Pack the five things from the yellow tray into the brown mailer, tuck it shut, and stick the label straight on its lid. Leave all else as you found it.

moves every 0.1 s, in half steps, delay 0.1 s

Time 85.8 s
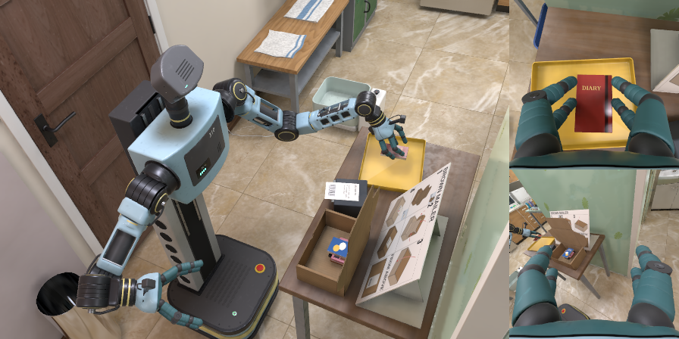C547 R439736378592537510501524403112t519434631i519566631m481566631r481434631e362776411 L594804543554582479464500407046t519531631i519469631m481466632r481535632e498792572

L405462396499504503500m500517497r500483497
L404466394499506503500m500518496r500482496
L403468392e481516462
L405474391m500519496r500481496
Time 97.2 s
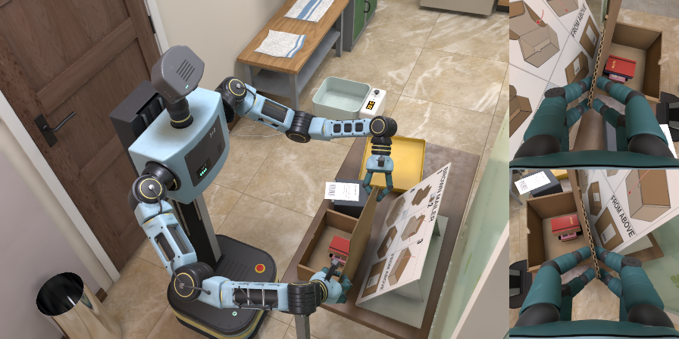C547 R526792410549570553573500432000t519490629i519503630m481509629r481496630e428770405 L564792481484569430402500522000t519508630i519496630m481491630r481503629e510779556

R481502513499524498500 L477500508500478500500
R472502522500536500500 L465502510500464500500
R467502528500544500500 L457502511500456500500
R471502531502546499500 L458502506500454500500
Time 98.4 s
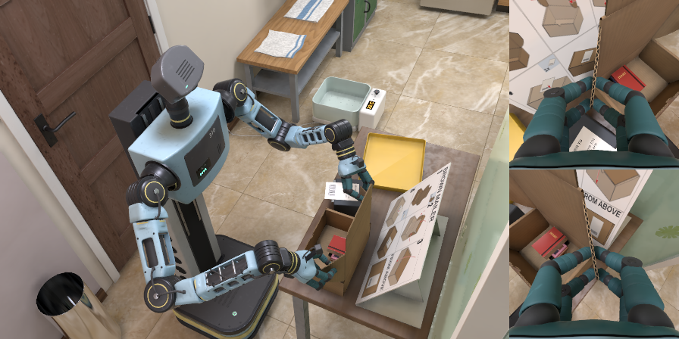C547 R519792418571570512517500401000t518491628i519504630m481509629r481496629e408778402 L553792483530570435409500459000t519507629i519495630m481491630r481503629e493797564

R499504534499546496500e522520520 L473502482497456497500t500478487
R499504534498546494500 L473502482497456497500
R501504534498544494500 L473502482496456495500
R503506533497544492500 L472504480495456493500
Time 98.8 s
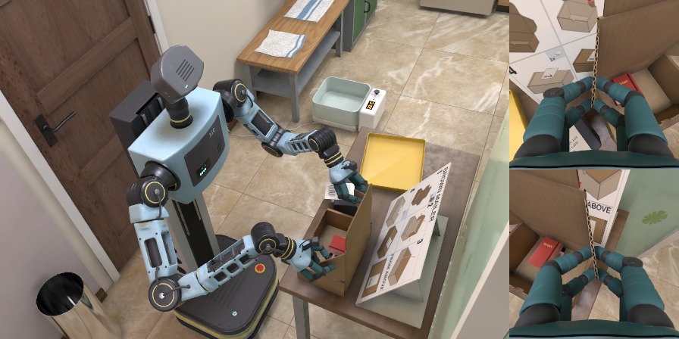C547 R518793423573568490487500401000t518492628i519504630m481509629r481496629e411783406 L549793481549568445425500434000t519506629i519494630m481492630r481504630e485802560

R503506533497544491500 L474504479494456494500
R503508533497546491500 L476506479493456492500
R505508532496546489500 L476506479493456492500
R505508532496546489500 L475508477492456490500e472506461
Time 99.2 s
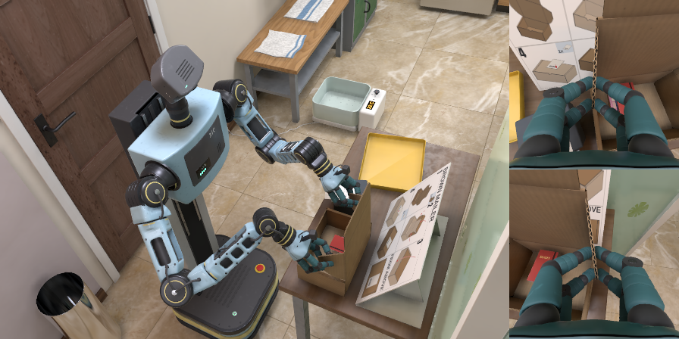C547 R518793427571565473464500407000t518492628i519504630m481508629r481496630e416787411 L546793479562565456443499418000t519506629i519494630m481492630r481504630e481804555

R505508532496544489500 L475508477492456490500e474504460
R505508528497536491500 L478506480495464491500
L485504486496478495500
R502502512497510497500
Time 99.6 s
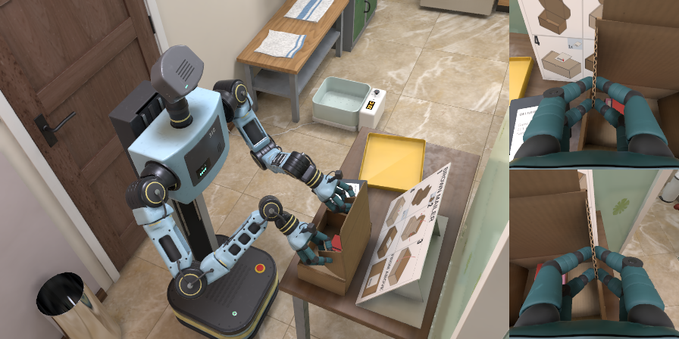C547 R519794430566560455442503419000t519492628i519505630m481508629r481496630e423791419 L543794476574560471465497406000t519506629i519494630m481493629r481505630e476805549

R500502506t500518489i500463469
hold
hold
R496512512492498490500 L488510502497502486500
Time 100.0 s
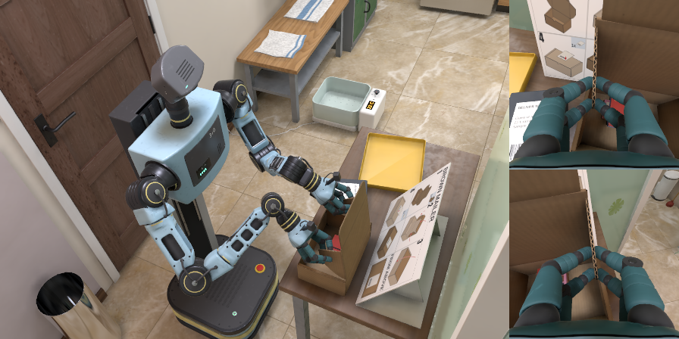C547 R519794431564559451438503422000t519492628i519505630m481508629r481496630e424792421 L542794475576559474470496405000t519506629i519494630m481493629r481505630e475805548

R490522520486498477500 L480520505491502474500
R485530524481498469500e448532514 L475528509486502467500
R483534523477496465500e436540522 L475532509483506464500
R481534519476492466500e428538523 L478534510485510463500
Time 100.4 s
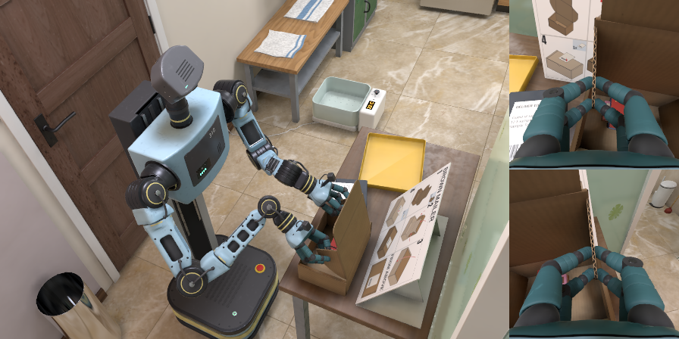C547 R518796433570550448438506422000t519492628i519505630m481508629r481495630e420794422 L541796476582550472470495405000t519506629i519494630m481493629r481505630e472807554

R481536513472488469500e422532519 L481534511487514462500
R481536511471484472500t500517490i500463468m500468476r500535471e422526514 L483536512491516461500t500480487i500537470r500465471
R482536510472482474500e428520512 L486534513491518463500
R486528509479486482500e448512509 L488526508497514472500
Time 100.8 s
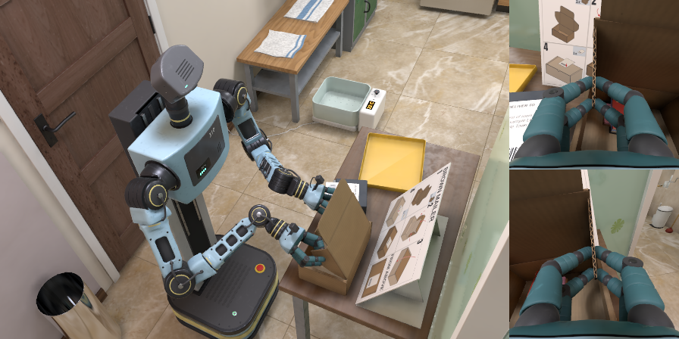C547 R515801434580526447443507418000t519493628i519505630m481507629r481495630e405801425 L538801479589527463464493407000t519506629i519493630m481493629r481505630e466808571

L491516503499510484500
hold
Lm500533474
hold
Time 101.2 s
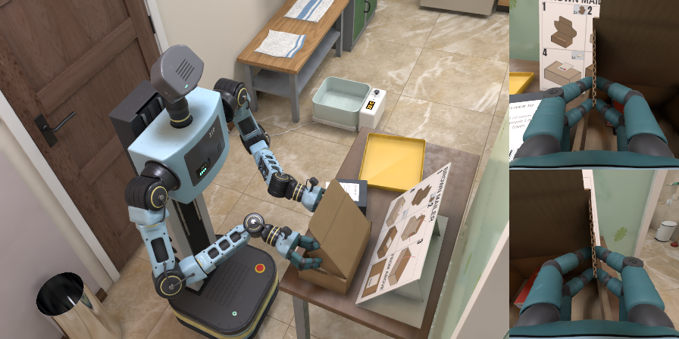C547 R514803435584518449447506416000t519493628i519505630m481507629r481495630e401802426 L537803480589518459459494409000t519506629i519493630m481493629r481505630e466808574

hold
Lt500489495i500521488m500519490r500480488
Lt500499500i500499500m500500501r500499500
Lt500502500i500498500m500498500r500502500
Lt500504500i500497500m500496500r500504500
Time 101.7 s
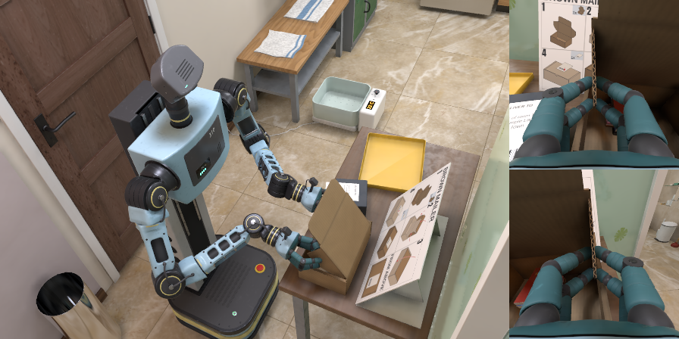C547 R513803435584518449447506415000t519493628i519505630m481507629r481495630e401802426 L537803480589518458459494409000t519506630i519492630m481492630r481507630e466808575

Rt500517491i500462466r500536470 Lt500504500m500497499
Li500500499
hold
L500502500
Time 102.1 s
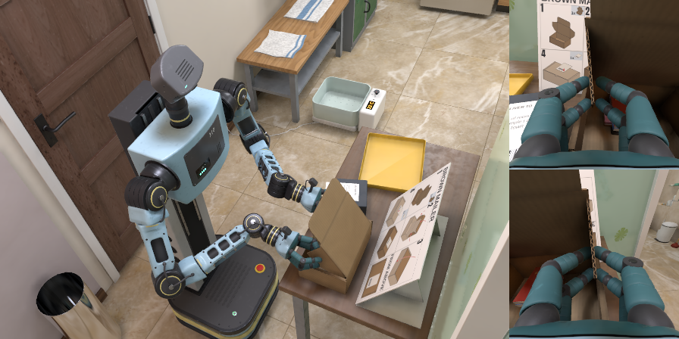C547 R513803435584518449447505415000t519492628i519505630m481507629r481495630e401802426 L537803480589517458458495409007t519510630i519487631m481488630r481510630e466808574

L486502507
L457502523i500503499
L439500538503502501500e470496548
L437496549503506503500e474488566
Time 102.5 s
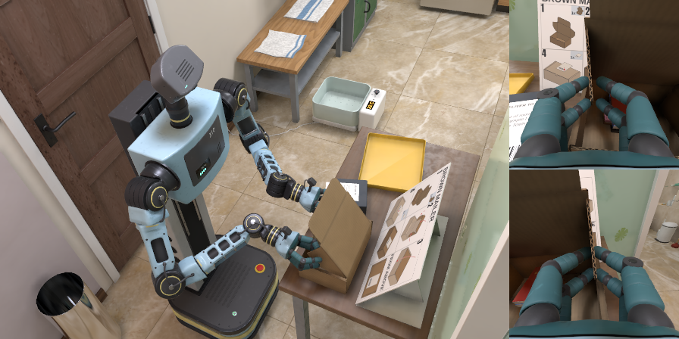C547 R513803435584518449448505415000t519492628i519504630m481507629r481495630e401802426 L535803481589518458458496409008t519510630i519486631m481488630r481511630e464808576

R501504502 L460490562506512506500i500504498m500502500e497476584
L492484575513520512500i500504498e527456603
L524476581517528518500i500502499m500501500r500501500e563434614
L550468576520532521500t500502501i500498501m500498501r500503500e592408614
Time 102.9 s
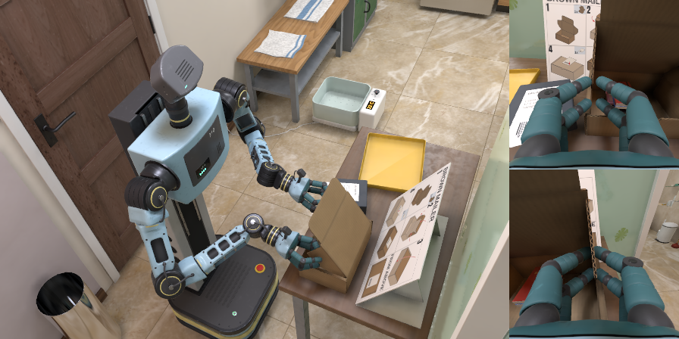C547 R513803435584518449448505415000t519492628i519504630m481507629r481495630e401802426 L527802490586522454453497412005t519510630i519489629m481489630r481511630e463805589

L573460557521534523500t500503501i500496501m500497501e618392595
L595454535524532526500t500503501i500496501m500497501r500503500e631384560
L603446515524528528500t500502501i500497501
L597436500528524531500m500498501
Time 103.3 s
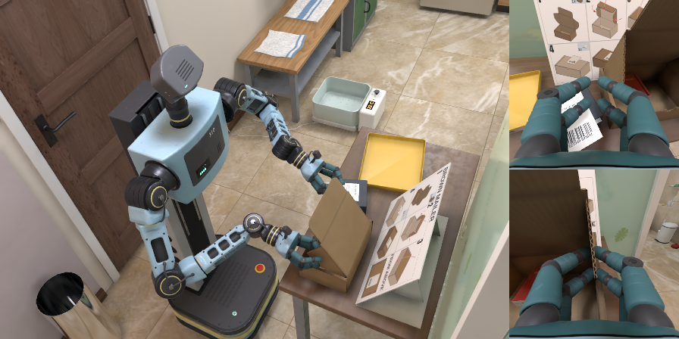C547 R514803435584518449448505415000t519492628i519504630m481507629r481495630e401802426 L540796500570541442436501423010t519513631i519487630m481487630r481514630e485785605

L567420485528518533500r500501501
L526406470529512534500t500501500
L487396458531508536500
L464390451533506535500
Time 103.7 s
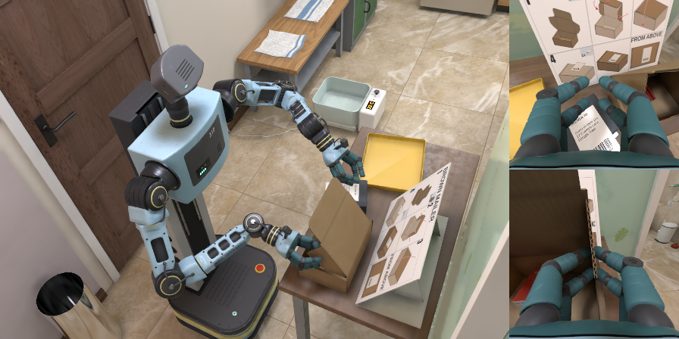C547 R514803435584518449448505415000t519492628i519504630m481507629r481495630e401802426 L550786499558559443430500429012t519514631i519486631m481486631r481515631e498777599

Rt500517491i500462466m500469477r500536469 L454388448535504534500
L450386447537502534500e584414352
L448392446537500534500e572382367
L445402445535498532500e554360382
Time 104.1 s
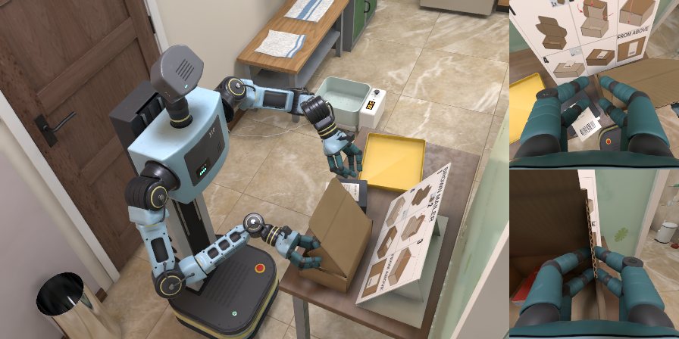C547 R514803435584518449448505415000t519492629i519504630m481508629r481495630e401802426 L544768491543579455428499430013t519515631i519486631m481486631r481515631e514770577

R500504500498500501500 L439426439531494529500e533368400
L426458428526488527500e515380408
Re500500500 L414490418524484526500e500400409
L407514409521480524500e488414409
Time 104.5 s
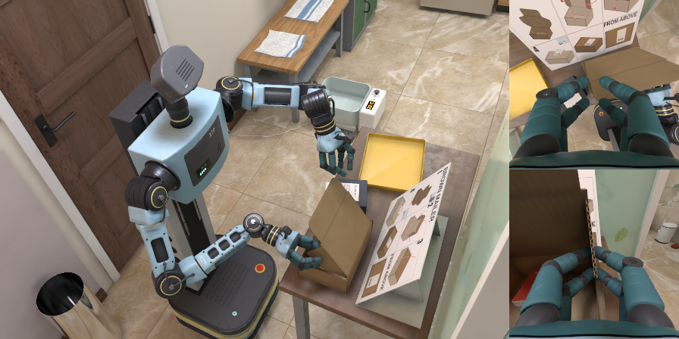C547 R514803435584518449448505415000t519492629i519504630m481508629r481495630e401802426 L534755481528592472430500428013t519515631i519486631m481486631r481515631e521749559

L419522424517482518500e484434423
L447518451510488511500e487462450
Le493480481
L492506494499498503500
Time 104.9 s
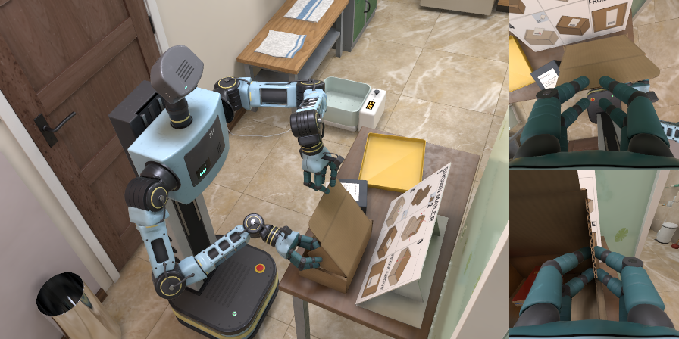C547 R514803435584518449448505415000t519492629i519504630m481508629r481495630e401802426 L521757468520597485438501422013t519515631i519486631m481486631r481515631e519737545

hold
hold
L507526508e505500521
L511550513e509510531
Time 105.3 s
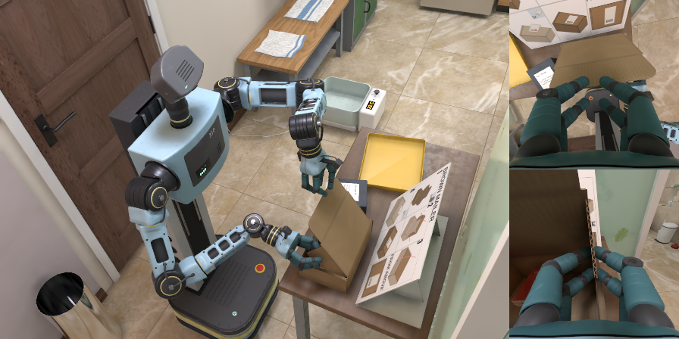C547 R514803435584518449448505415000t519492629i519504630m481508629r481495630e401802426 L520758468519597485438500421013t519515631i519486631m481486631r481515631e519736545

L506568517497500497500e511524537
L493574517493500492500e510530541
L479574518488500483500e511536543
L467568520481500477500e506542549
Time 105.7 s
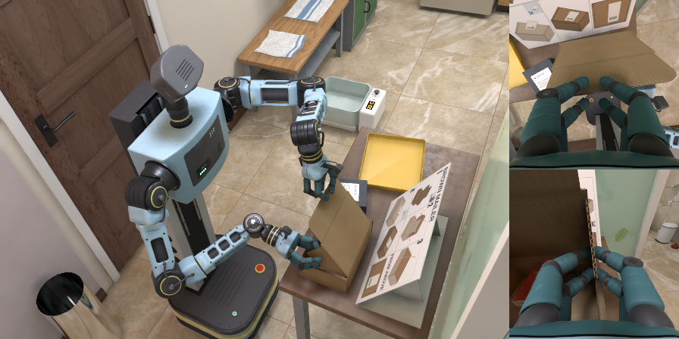C547 R514803435584518449448505415000t519492629i519504630m481508629r481495630e401802426 L521768470522596483439500421013t519514631i519486631m481486631r481515631e520740552

L467564520477502470500t499500500e505550551
Rt500516492i500463467r500537468e502498499 L470562517473502465500e502548548
L477558512470502464500
L484556508470500462500t498502501e498550537
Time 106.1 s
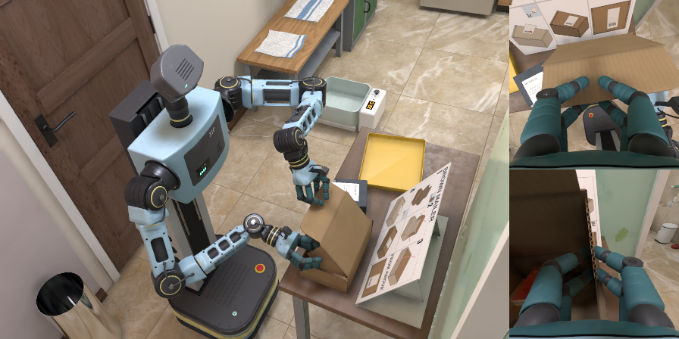C547 R514804435584517449448505415000t519492629i519504630m481508629r481495630e401801426 L517776472536589472439500421011t520513630i519486631m481486631r481515631e521745558

L491552505470502464500e490570531
L494544502473502465500t498503501e486580526
L496532501481502475500e487562517
L496520501488500485500t499502501i500499501
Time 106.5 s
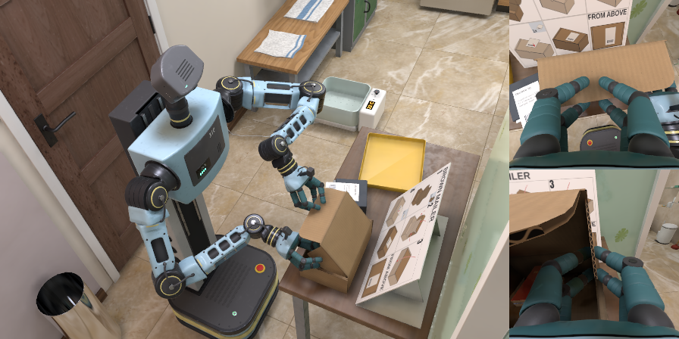C547 R514804435584517449448505415000t519492629i519504630m481508629r481495630e401802426 L516784473554573457438500421012t518514631i519486630m481486631r481515631e520755563

L498510501m500499500
Lt500501501
Lm500499500
Lt501501500i500499501
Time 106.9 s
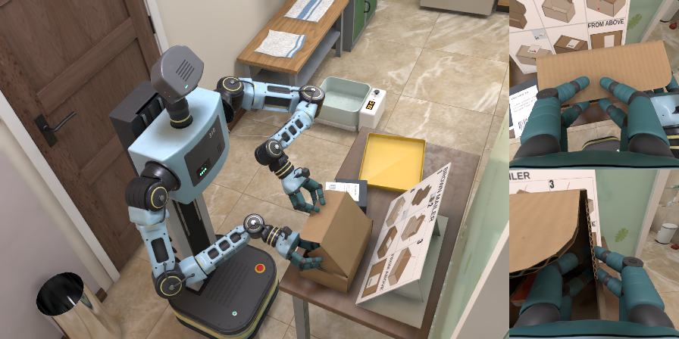C547 R514804435584517449448505415000t519492629i519504630m481508629r481495630e401802426 L516785473559566454438500421013t518515632i519486631m481485631r481515631e519759565

Rt500508496i500478486m500483490r500522486 L500506500500500500500
Rt500501500i500501500m500499500r500499500 L500508500499500496500t501500500e496514501
Rt500498500i500502500m500502500r500498500 L500510500496500495500t500499500e493522505
Rt500496500i500504500m500504500r500496500 L500512500495500493500e491528505
Rt500488501i500515500m500511500r500486500 L500512500494500494500e489528506
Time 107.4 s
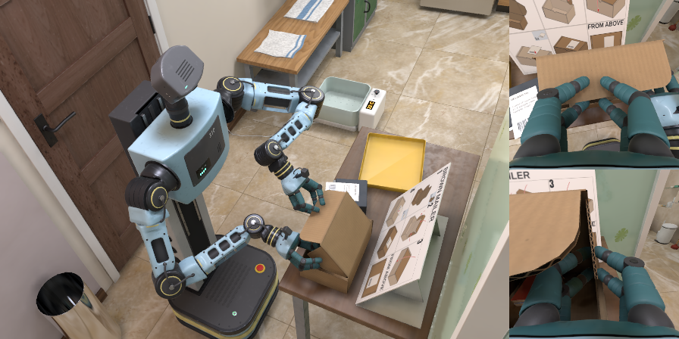C547 R514804435584517449448504415000t518490629i519507630m481510630r481493630e401802426 L516786473560565453438500422013t518516632i519486631m481485631r481515631e518761565

Rt500474502i500531500m500525501r500471500 L502512499493500492500e489528506
Rt500476502m500525502r500472501 L504512499493500492500e487530506
Ri500519500m500518501r500481500 L504512499495500491500i500498502e489528506
L504512499493500492500e487528506
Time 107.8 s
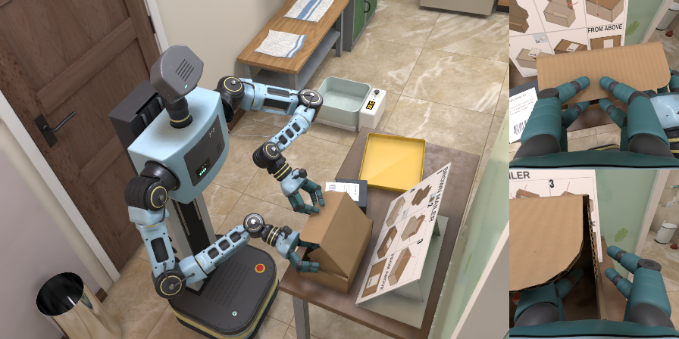C547 R514803435584518449448504415051t518465631i519533631m481532631r481467631e401802426 L516787473563560450438500422012t518515632i519487631m481485631r481515631e516767566

Rr500497500 L504512499493500492500i500497502e487526506
R484502510m500502500e484506510 Li500496501e489522506
R457502523e455514528 L504508499497498497500
R432502536e429520546 L502506499499498498500
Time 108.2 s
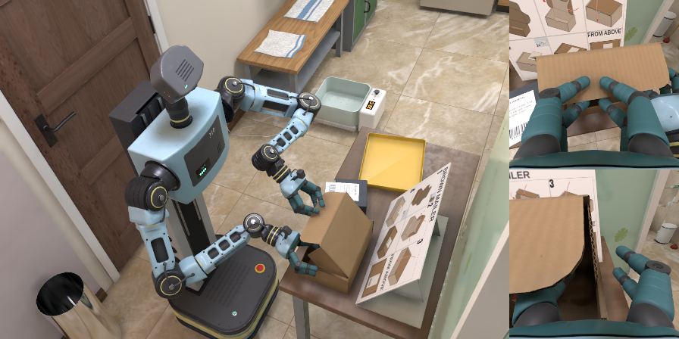C547 R512803436584518449448504415059t518462631i519538631m481537631r481462631e399803428 L516788472565555448438500422012t518515632i519487631m481485631r481515631e515770568

R418502543e420516545 Li500496501
R417500518500500500500e414502526
R425498467501498502500e401484502 Li500495501
R436492425501490508500e395466477 L504504499500500500500
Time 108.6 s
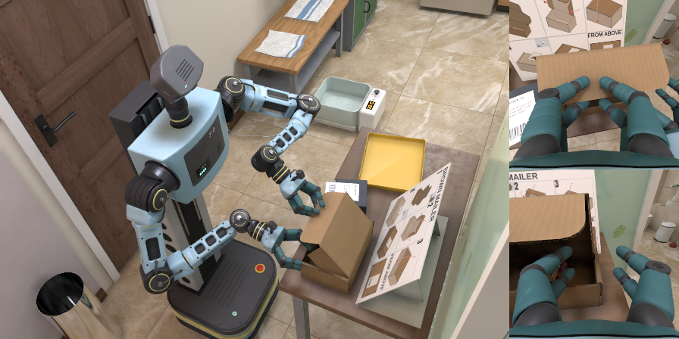C547 R501803441584518450448504415059t518462631i519538631m481538631r481462631e389804433 L516788472566554448438500421012t518515632i519487631m481485631r481515631e515771567

R445482409501480515500e401446454
R462468407503472520500e424430427
R479454410505468526500e454404393
R508442415504466530500e499386369 L504504501
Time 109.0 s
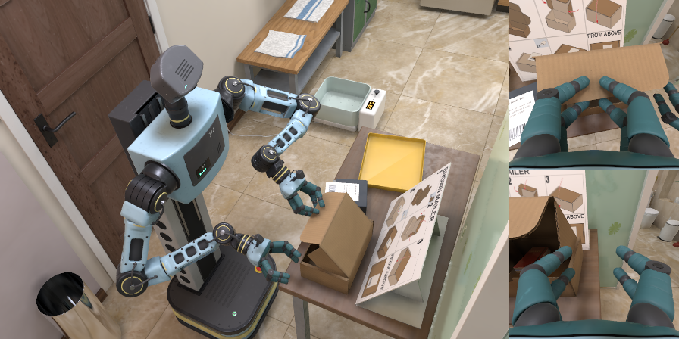C547 R492801428587525458456502410059t518462631i519538631m481538631r481462631e373797426 L516788472566554448438500422013t518515632i519486631m481485631r481515631e515771568

R540428420505468534500e545382366 Lm500501500
R569420432507472538500
R593414451509474539500
R609416477509474539500
